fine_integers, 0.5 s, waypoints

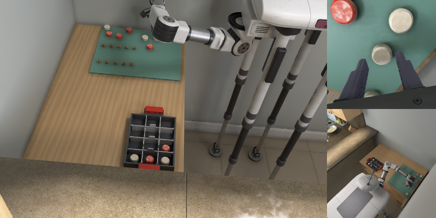R 605 -252 58, -1 0 -100, 70 -71 -1, 42. Base. Camera 602 1287 1140, -4 -68 -74, -100 -3 8
60473,-25214,5787,-29020,-11894,168,4232,0,0,0

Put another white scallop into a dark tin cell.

60292,-25307,3098,-29060,-11908,156,4232,2,1,-1
